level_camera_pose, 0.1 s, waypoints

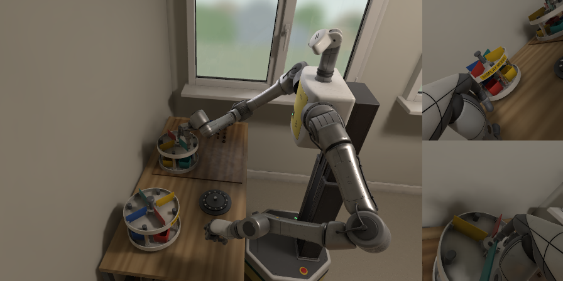R -136 941 1255, -10 99 -4, -55 -2 83, 61, tips 10 -1 134, 16 103 136, 7 48 68, -11 46 60. L 36 982 669, -20 98 8, 90 21 -38, 12, tips 16 -31 122, 18 -72 124, 7 -47 80, -11 -43 71. Base. Camera 1129, 1 59 80, 100 -2 0
R466735564490599496445498583061t500500500i500500500m500500500r500500500 L509745417480598508590521462012t500500500i500500500m500500500r500500500 B500500500

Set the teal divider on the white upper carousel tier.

R466736563489599495444498583045t502523501i500479502m500500501r500499501 L509745417481598508590521462013t500501500i499501500m500499500r500500499
